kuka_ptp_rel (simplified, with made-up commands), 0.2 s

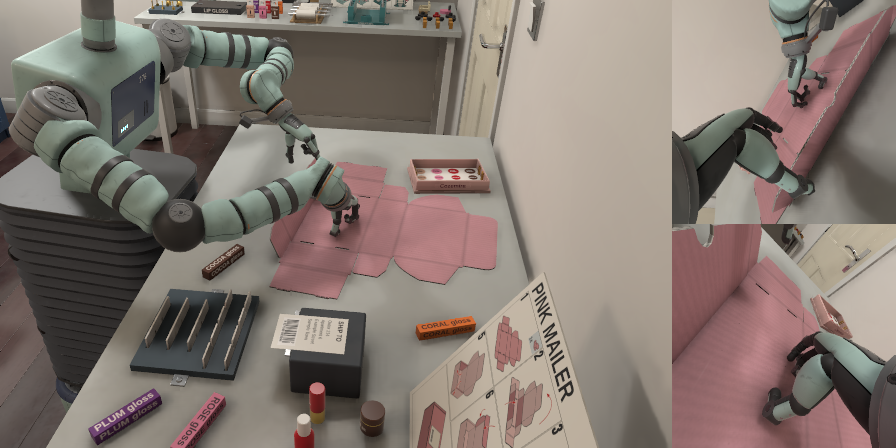R joints 69 31 -51 75 92 -68 -2, 590 -18 1, 1 1 -100, 40 92 1, 29, tips 12 11 90, 13 69 91, 5 37 62. L joints 67 59 -59 134 63 -98 97, 469 111 89, 17 3 -99, -93 34 -15, 53, tips 13 4 104, 12 -86 105, 5 -37 63. Torso joints 184. Base. Camera 771 -1044 726, -16 81 -56, 98 20 1

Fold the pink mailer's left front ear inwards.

R: GRIP(32.5)
L: PTP_REL {A1 -0.85, A2 4.89, A3 1.00, A4 1.37, A5 1.22, A6 7.26, A7 -11.48}
L: GRIP(59.8)
L: SET_thumb({thumb_x 0.0, thumb_y 0.1, thumb_z -1.1})
